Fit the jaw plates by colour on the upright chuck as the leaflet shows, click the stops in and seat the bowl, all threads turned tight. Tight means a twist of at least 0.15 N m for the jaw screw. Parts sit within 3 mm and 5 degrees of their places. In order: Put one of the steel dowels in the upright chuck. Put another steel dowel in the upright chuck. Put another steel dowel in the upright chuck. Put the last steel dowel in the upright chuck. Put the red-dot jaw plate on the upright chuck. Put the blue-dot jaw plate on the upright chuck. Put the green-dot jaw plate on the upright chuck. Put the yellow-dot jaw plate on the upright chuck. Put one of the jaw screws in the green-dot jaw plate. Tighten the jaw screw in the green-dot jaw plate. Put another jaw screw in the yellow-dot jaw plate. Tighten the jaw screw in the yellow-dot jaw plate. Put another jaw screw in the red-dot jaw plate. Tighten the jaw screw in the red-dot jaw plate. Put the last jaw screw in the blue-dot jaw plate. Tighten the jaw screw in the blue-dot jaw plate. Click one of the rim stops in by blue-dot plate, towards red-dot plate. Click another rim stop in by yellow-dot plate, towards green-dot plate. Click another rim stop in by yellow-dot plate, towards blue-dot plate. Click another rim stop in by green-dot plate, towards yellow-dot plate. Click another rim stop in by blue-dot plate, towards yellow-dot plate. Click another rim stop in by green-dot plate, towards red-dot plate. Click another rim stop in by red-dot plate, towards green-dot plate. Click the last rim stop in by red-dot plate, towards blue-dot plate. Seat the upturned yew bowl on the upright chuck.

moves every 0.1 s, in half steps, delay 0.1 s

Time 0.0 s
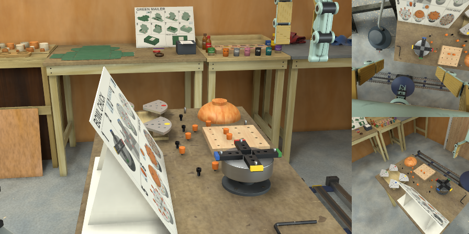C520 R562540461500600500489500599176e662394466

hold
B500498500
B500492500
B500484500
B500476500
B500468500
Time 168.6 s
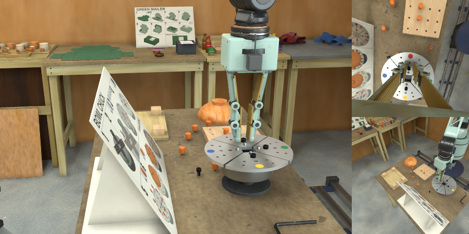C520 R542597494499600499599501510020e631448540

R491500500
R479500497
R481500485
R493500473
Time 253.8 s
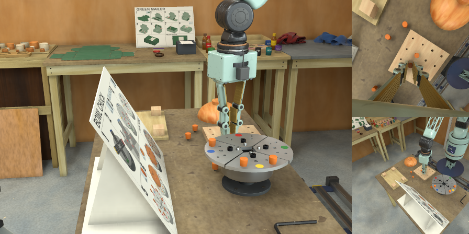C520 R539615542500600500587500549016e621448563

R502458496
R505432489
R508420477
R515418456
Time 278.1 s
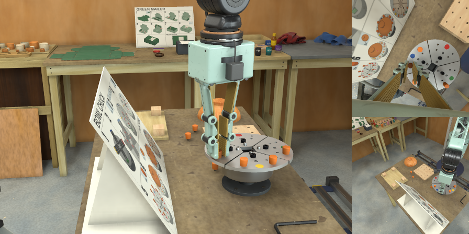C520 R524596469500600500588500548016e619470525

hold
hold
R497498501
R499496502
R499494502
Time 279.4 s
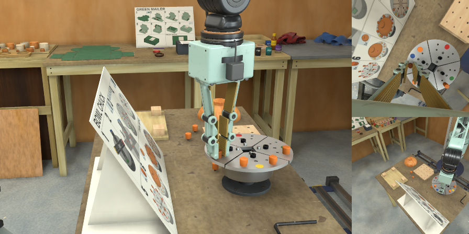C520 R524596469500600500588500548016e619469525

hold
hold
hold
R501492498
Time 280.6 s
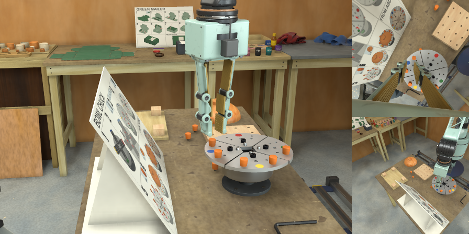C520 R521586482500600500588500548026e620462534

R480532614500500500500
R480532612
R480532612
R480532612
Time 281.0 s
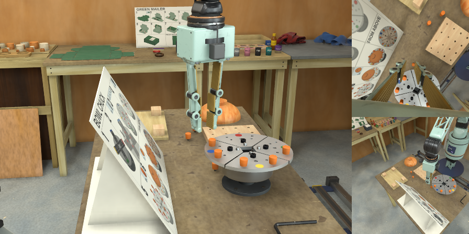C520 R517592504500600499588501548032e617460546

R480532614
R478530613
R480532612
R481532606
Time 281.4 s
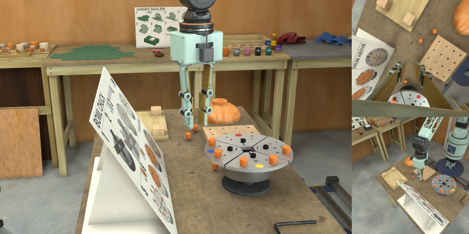C520 R513599527500600499588500548032e613460558

R484530594
R486530575
R491536549
R495538526
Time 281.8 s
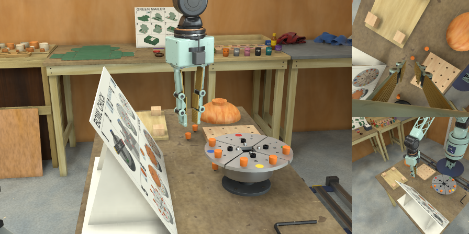C520 R509605547500600499588501548032e609461568

R498530510
R499514502
hold
hold
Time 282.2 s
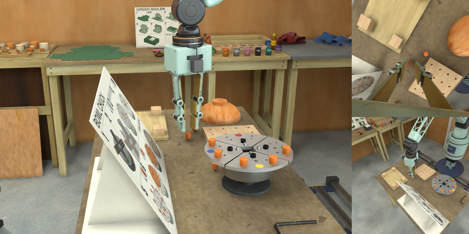C520 R508611550500600499588500548032e606464569

R500500500
hold
R500506500
R500518500
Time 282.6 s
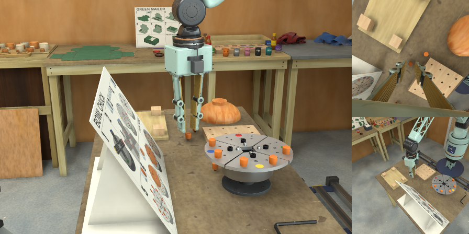C520 R508612550500600500588500548032e606464569

R500526500
R502526501
R502518501
R500512500
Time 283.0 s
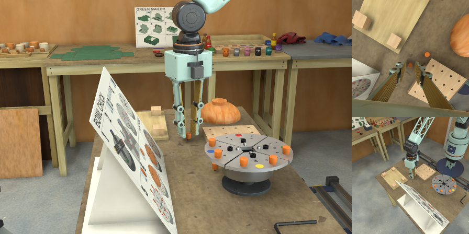C520 R508616550500600500588500548032e605466569

hold
hold
R500500500500500500468
hold
hold
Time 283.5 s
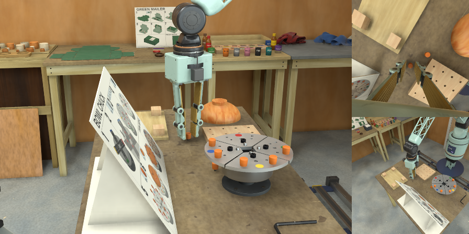C520 R508617550500600500588500548032e604467569

hold
hold
hold
hold
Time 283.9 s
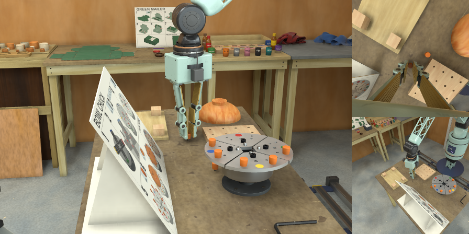C520 R508617550500600500588500548017e604467569

hold
R500498500
R503484499
R504466495
R514452484
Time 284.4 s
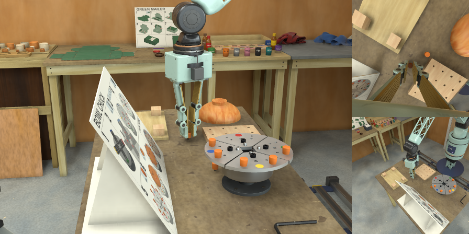C520 R509616550500600500588500548016e605466569

R527454468
R544458450
R558460434
R565464424
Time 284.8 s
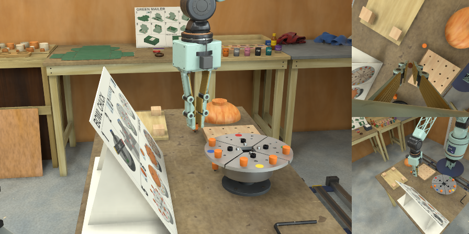C520 R515606543499600500588501548016e611459566

R570464422
R571464420
R571462420
R569464419
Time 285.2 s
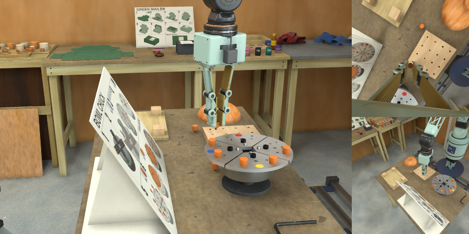C520 R530599527498600500588501548016e622449558

R568464421
R568464421
R570462422
R568462421
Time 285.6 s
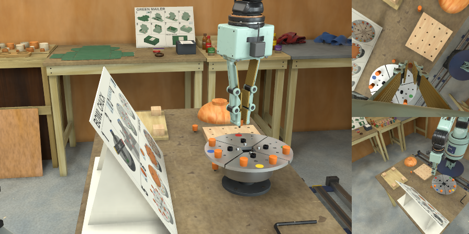C520 R544591510499600500588501548016e633441550

R568466423
R559476432
R550486443
R537508457
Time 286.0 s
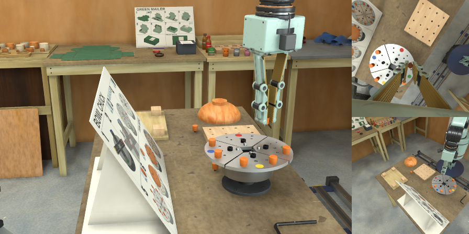C520 R557585496499600501588501548016e644436544

R526530472
R513540486
R504532495
R499516497
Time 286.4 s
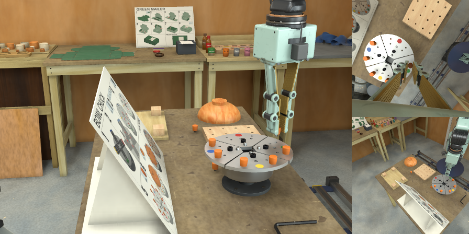C520 R562591491500600501588500548016e645437540

R500506500
hold
hold
R500500500
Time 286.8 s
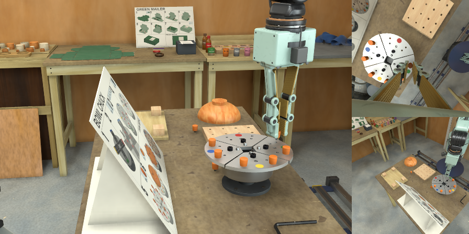C520 R562592491500600500588500548016e644438540

R500504500
R500506500
R500508500
R500506500
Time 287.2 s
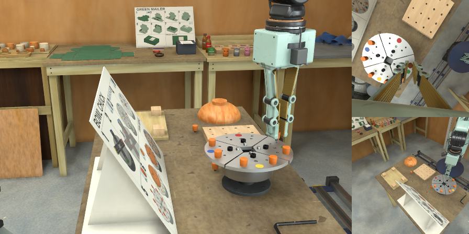C520 R562593491500600500588500548016e643438539

R500506500
R500508500
R500510500
R500512500
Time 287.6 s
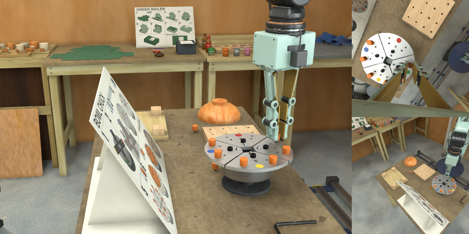C520 R562594491500600500588500548016e643438539

R501512498
R501512498
R500514500
R500518500
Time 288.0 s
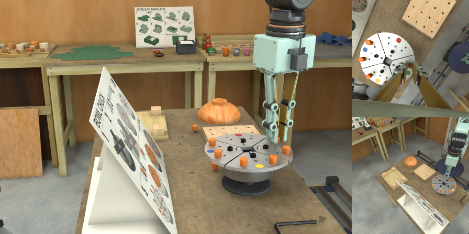C520 R562596490499600500588500548016e642439538

R500522500
R500526500
R500526500
R500500500
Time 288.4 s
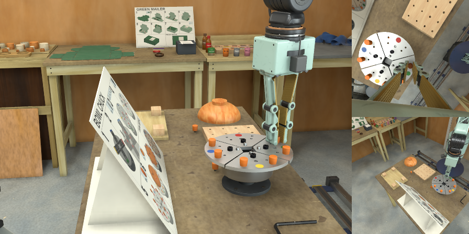C520 R562597490500600500588500548016e642440538

hold
hold
hold
hold
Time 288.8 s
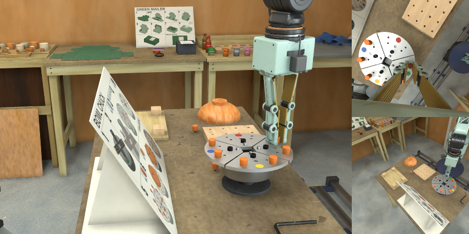C520 R562597490500600500588500548016e642440538

hold
R500496500
R500494500
hold
hold
R500500500
hold
hold
hold
R500500500500500500510
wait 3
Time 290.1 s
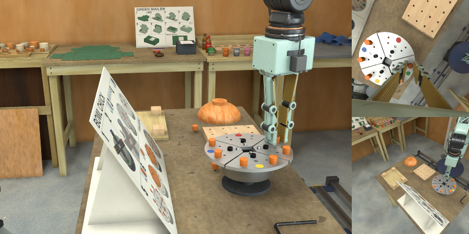C520 R562597490500600500588500548026e642440538

R500494500
R499476502500498500500
R497456507500496500500
R490448517500494500500
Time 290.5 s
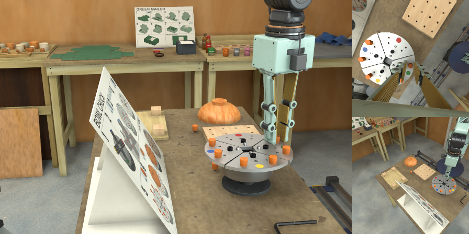C520 R562595491500600500587500549026e643439539

R479458532500492500500
R469478550501488498500
R459500567501484498506
R450520583501482498500
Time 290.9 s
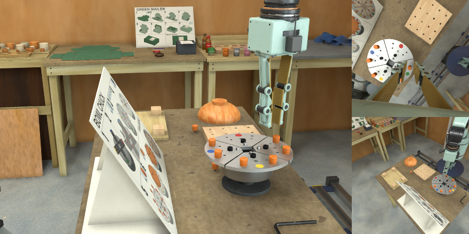C520 R558586497499600500584501554026e644436544

R446528590500480500500
R443532593502478501500
R443532593501476503500
R443532593501476503500
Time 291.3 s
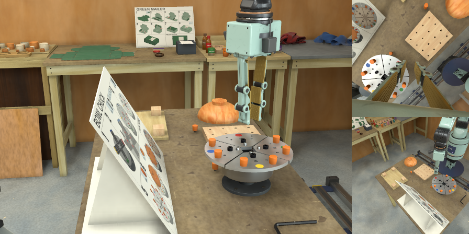C520 R547591514501600499576500565032e636439552

R442530595501476503500
R443530593503476503500
R442532595503476503500
R442532595503476503500
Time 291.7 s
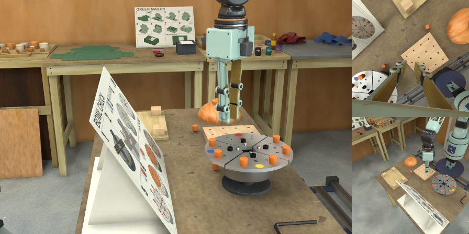C520 R535597533501600499563500578032e626444562

R442530595503478503500
R443532593502478501500
R445528587501480503500
R451526579503484503500
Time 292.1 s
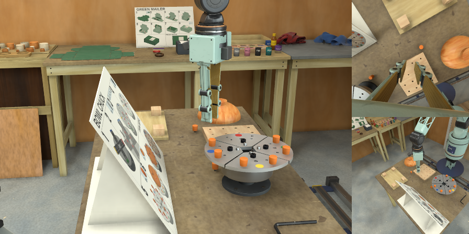C520 R524604552501600499549500587032e617451571

R463522562503488503500
R474524543503492503500
R484524526
R493518510
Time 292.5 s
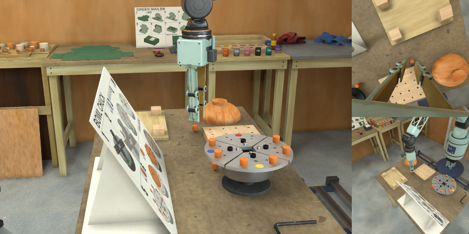C520 R515609566501600499540501591032e610457579

R499512502
R501504498
hold
hold
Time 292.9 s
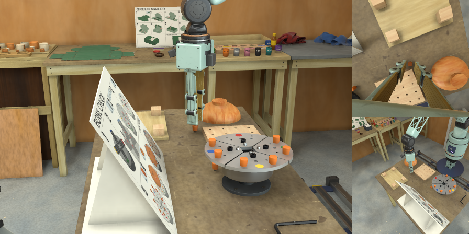C520 R514612567500600500540500592032e609458579

hold
R500512500
R500524500500498500500
R498528499
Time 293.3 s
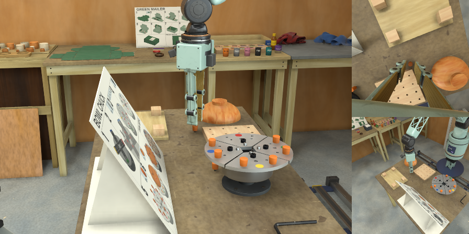C520 R514612567500600500540500592032e609458579

R498520499
R500512500
hold
R500502500
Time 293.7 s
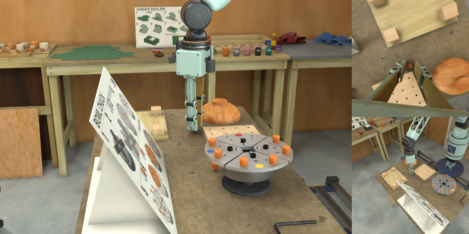C520 R514617567500600500539500592032e607461578

hold
R500502500500500500468
hold
hold
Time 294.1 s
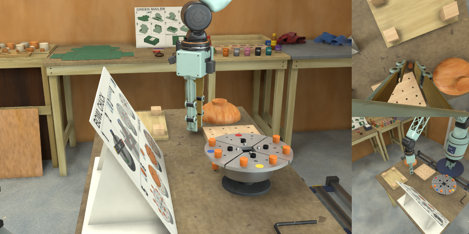C520 R514617567500600500539500592030e607461578

hold
R501496498
R502480496
R503464493
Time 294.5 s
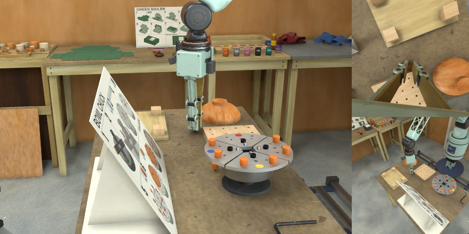C520 R514617567500600500539500592016e607461578

R510454478
R519458463
R532464440
R540470421501500498500
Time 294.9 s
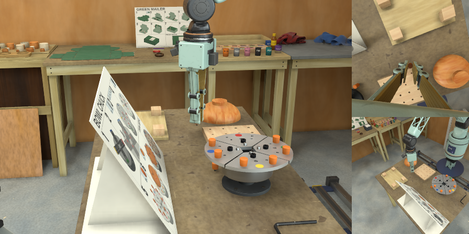C520 R516609563499600500540501592016e612456576

R547472409
R548474408
R549472406
R549472406
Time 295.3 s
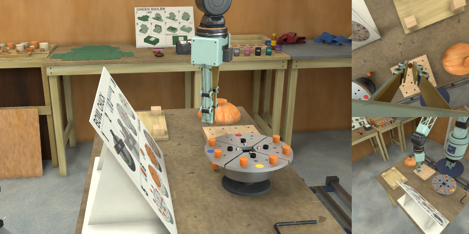C520 R525603546499600501540500592016e619449567

R549472406
R549470406
R549472406
R546472407
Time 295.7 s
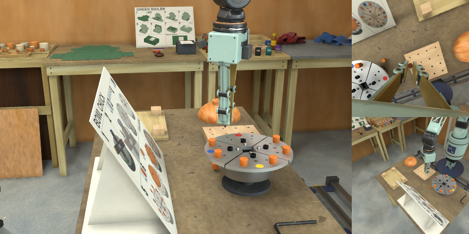C520 R536597527499600501540500592016e627444557

R544474412
R541476420
R534482434
R524488452
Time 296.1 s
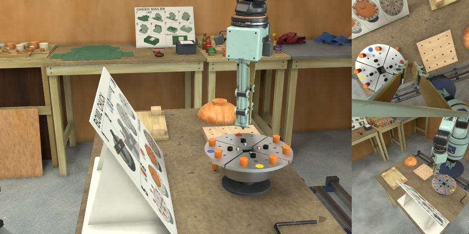C520 R545592508499600501540499592016e635441548

R513500471
R507510485
R502510495
hold
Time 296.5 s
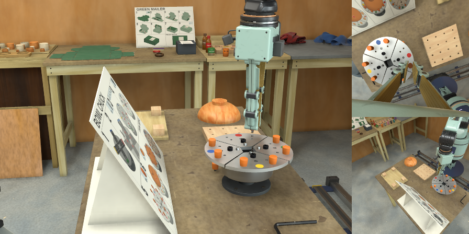C520 R549591501500600501540499592016e636441545

hold
hold
R500502500
R500504500
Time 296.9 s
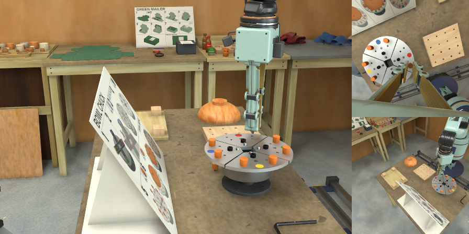C520 R549592501500600500540500592016e636441545

R498506499
R498506499
R500508500
R500508500
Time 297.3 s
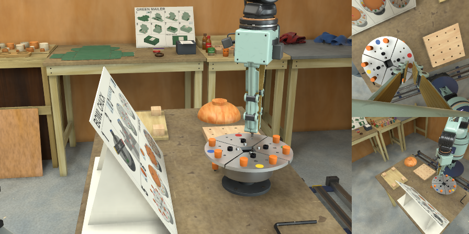C520 R549593501500600500540500592016e636442544

R500508500
R500508500
R500510500
R500512500
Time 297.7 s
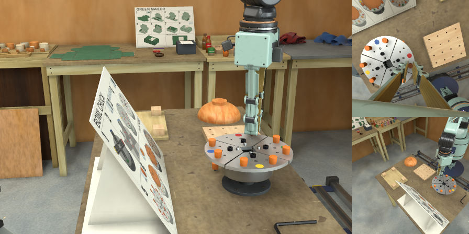C520 R549595501500600500540500592016e635442544

R500514500
R500516500
R500520500
R500524500
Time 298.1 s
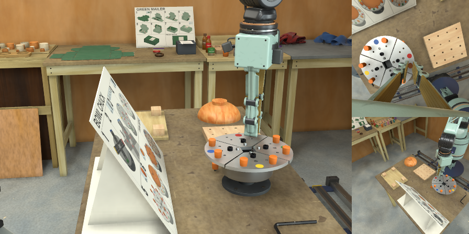C520 R549596501500600500539500592016e635443544

R500526500
R500526500
R500502500
hold
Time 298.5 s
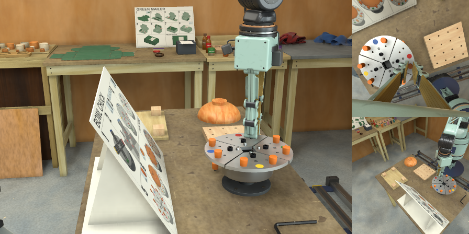C520 R549597501500600500539500592016e634443544

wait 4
R501498498
R501496498
hold
hold
R500500500
hold
hold
hold
R500500500500500500510
hold
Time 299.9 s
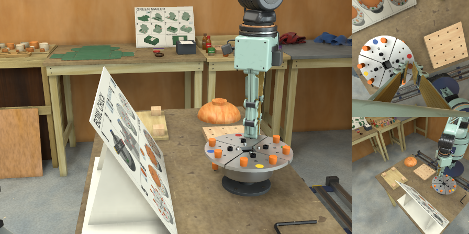C520 R549597501500600500540500592016e634443544

hold
hold
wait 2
R500496500
R500480500
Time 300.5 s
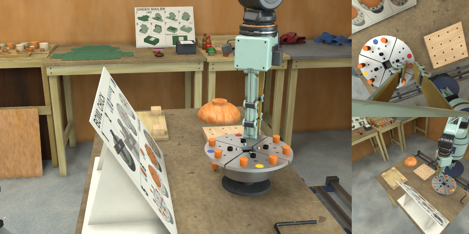C520 R549597501500600500540500592026e634443544

R496468500499500497500
R482472501497500492500
R463488503495500487500
R442502507493500481500
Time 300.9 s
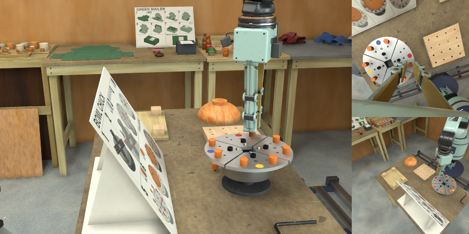C520 R547592501502600499540500592026e635442545

R430506510490500478506
R422512509488500473500
R422512509486500472500
R426514508485500474500
